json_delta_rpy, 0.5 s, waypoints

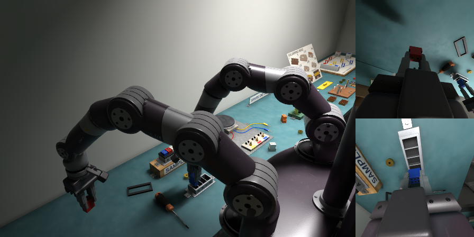R 424 7 83, 0 -1 -100, -100 0 0, 27. L 511 415 177, 0 0 -100, 32 -95 0, 27. Base. Camera -140 566 817, 66 -56 -50, -67 -75 -4

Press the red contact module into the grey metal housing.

{"right": {"position": {"x": -2.8, "y": -2.7, "z": -21.9}, "rotation": {"roll": 0.3, "pitch": 0.7, "yaw": 0.0}, "grip": 0.00}, "left": {"position": {"x": 0.1, "y": -0.2, "z": 0.1}, "rotation": {"roll": 0.1, "pitch": 0.0, "yaw": 0.0}, "grip": 0.00}}
